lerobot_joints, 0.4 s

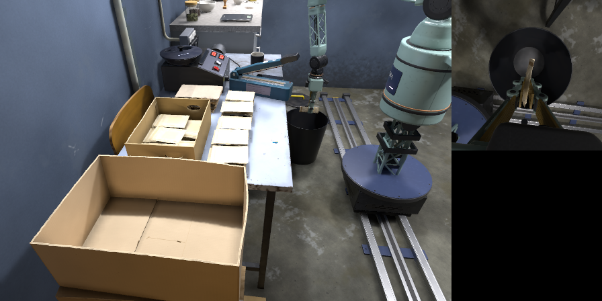R joints 47 82 113 0 -15 -47, 421 -413 411, 0 0 -100, 0 -100 0, 11. Torso joints 143. Base. Camera 777 1413 1409, 11 -79 -61, -99 -12 -2
{"j1.pos": 46.6, "j2.pos": 82.2, "j3.pos": 113.0, "j4.pos": -0.2, "j5.pos": -14.9, "j6.pos": -46.6, "grip.pos": 7, "t1.pos": 143.3, "forward.pos": 0.0, "left.pos": 0.0, "turn_left.pos": 0.0}

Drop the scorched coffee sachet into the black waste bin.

{"j1.pos": 46.5, "j2.pos": 82.1, "j3.pos": 113.1, "j4.pos": 0.3, "j5.pos": -15.2, "j6.pos": -47.0, "grip.pos": 25, "t1.pos": 143.3, "forward.pos": 0.0, "left.pos": 0.0, "turn_left.pos": 0.0}
